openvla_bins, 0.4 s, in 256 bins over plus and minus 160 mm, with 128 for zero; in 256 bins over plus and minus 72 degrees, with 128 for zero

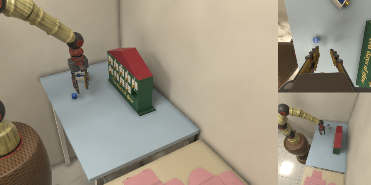R -312 -30 1390, -2 79 62, 86 -30 41, 42. Base. Camera 881, 1 -81 -59

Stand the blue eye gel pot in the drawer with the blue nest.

90 128 142 125 108 110 80 128 128 128
